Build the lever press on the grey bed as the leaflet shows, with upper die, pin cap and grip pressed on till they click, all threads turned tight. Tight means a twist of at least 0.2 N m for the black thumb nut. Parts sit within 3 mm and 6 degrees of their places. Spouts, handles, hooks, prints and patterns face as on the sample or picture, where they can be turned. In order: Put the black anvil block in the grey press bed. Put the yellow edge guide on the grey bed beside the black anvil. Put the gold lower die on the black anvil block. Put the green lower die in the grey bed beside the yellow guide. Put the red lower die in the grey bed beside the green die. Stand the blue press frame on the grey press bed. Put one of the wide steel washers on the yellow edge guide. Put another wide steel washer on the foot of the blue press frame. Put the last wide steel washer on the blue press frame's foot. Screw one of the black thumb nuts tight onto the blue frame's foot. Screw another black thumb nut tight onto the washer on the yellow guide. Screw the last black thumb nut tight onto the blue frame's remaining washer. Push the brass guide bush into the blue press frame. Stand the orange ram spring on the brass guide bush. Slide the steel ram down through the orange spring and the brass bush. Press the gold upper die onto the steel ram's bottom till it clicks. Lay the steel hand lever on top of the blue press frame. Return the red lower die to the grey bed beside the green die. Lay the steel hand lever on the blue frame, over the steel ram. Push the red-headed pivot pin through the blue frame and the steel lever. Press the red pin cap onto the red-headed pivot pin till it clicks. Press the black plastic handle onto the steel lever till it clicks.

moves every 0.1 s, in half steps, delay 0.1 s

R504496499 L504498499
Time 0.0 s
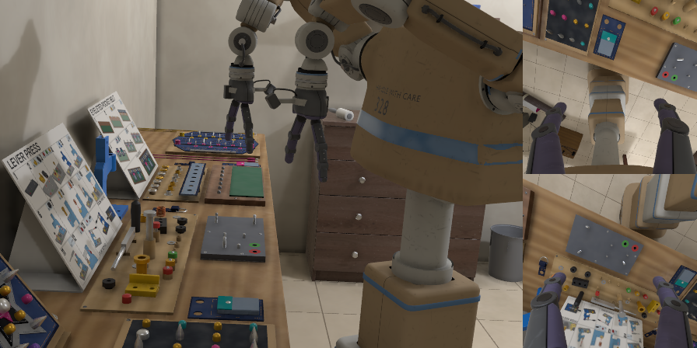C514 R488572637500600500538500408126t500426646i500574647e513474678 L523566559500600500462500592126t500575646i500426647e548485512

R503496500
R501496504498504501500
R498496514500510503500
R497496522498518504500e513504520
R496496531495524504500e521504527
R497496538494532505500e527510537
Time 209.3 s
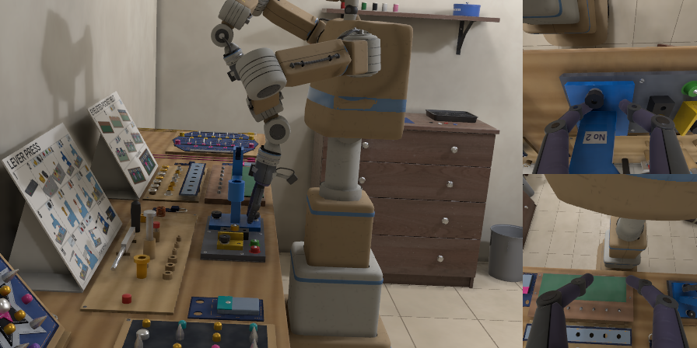C514 R499565745551586503504501400047t500467646i500532646e492486791 L503625660479598500504501400041t500522646i500464649e498531621

L471496566e463490575
L433498522i500503500
L436496464i500500501
L474498429t500487497i500499500
L535496437t500494499
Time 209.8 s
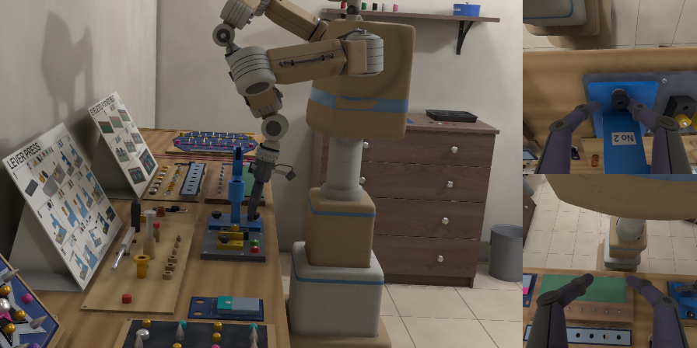C514 R500565745551586503504501400047t500467646i500532646e492486790 L496625667479598499504500400033t500527647i500478647e496529624

L572496481t500499500
L569498542i500504499
L532498576i500517497e440508618
L471498566
L435498524i500503500
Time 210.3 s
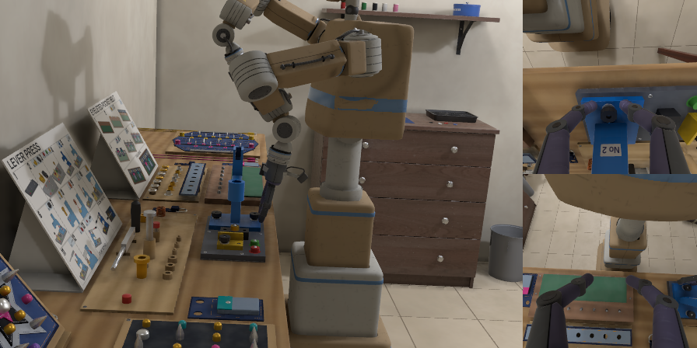C514 R500565745551586503504501400047t500468646i500532646e492486790 L504625669479598499503500400031t500525646i500477647e493530631

L436496464i500499500
L473496430t500487498
L536496439i500499500
L570496478t500499499
L563498519t500501500e478512540
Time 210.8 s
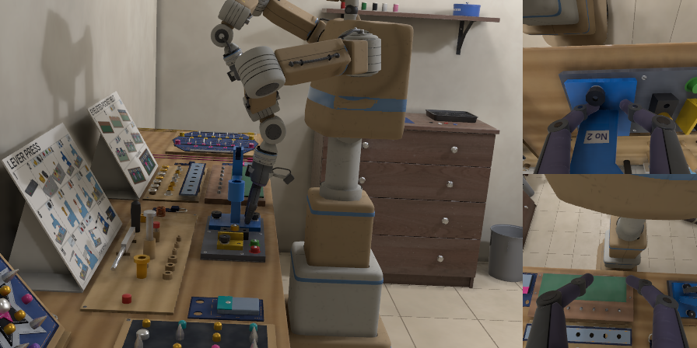C514 R499565745551586503504501400047t500467646i500532646e492486790 L498625659477597500504501400038t500522646i500467648e501529616

L530498535i500517497
L501498530i500514497
L495498517i500505499
Li500500501
Li500498501
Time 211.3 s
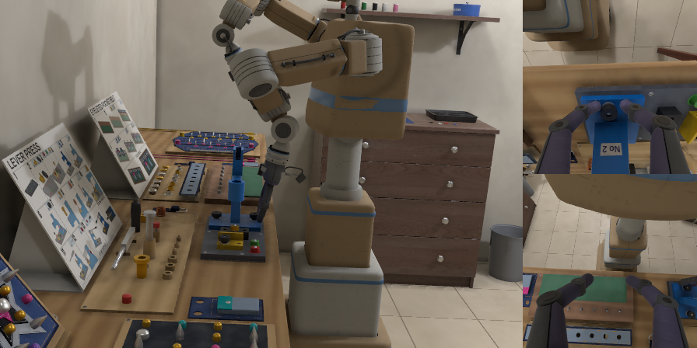C514 R500565745551586503504501400047t500467646i500532646e492486790 L504625664479598499503500400027t500523646i500480646e496530624

L504496502
Li500499500
L506498511
L510498523
L491498525
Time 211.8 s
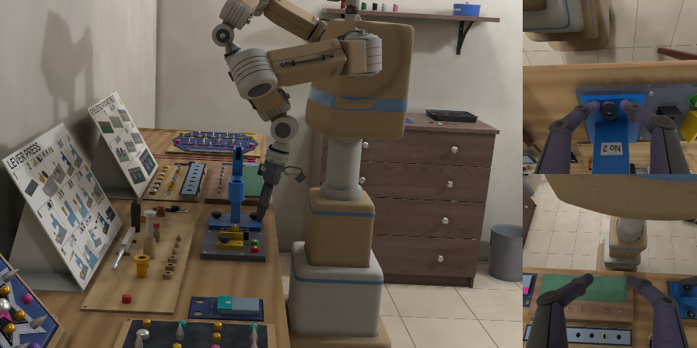C514 R500565745551586503504501400047t500467646i500532646e492486790 L504625665479598499503500400029t500523646i500478647e495530627

L454496516
L440496491
L457496465t500494499
L508498455t500495499
L559496474t500499500e512504480
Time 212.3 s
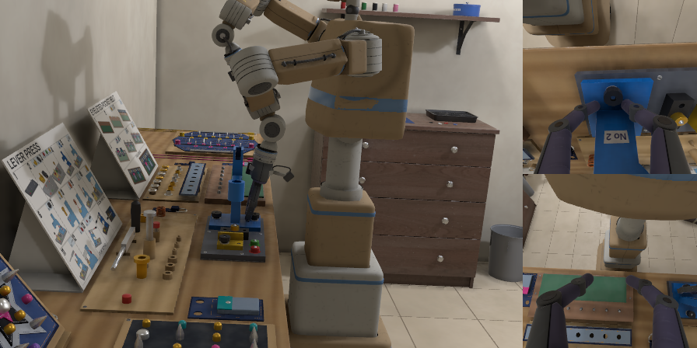C514 R499565745551586503504501400047t500467646i500532646e492486790 L496625663479598499503500400030t500524646i500477647e499528618

L567496511
L549498540i500508498
L496498549i500509498
L447498529i500503500
L438498493
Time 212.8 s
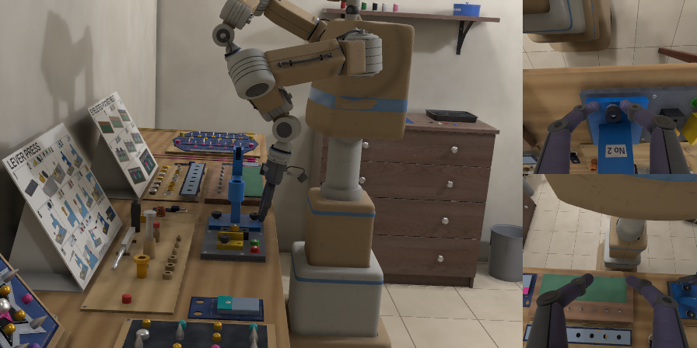C514 R500565745551586503504501400047t500467646i500532646e492486790 L503626667479598499503500400032t500526647i500478646e495530628

L457496465t500494499i500499500
L511498456t500495499
L559496474t500499500
L569496510
L549498540i500508499
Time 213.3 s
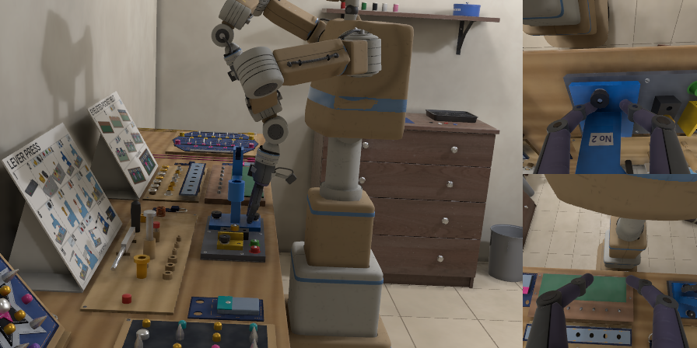C514 R500565745551586503504501400047t500467646i500532646e492486790 L502625661478598500504501400038t500523646i500468648e498530620

L494498548i500508499e467494564
L447498529i500503500e490480516
L437498494i500501500
L454496465t500495499
L509498457t500496499
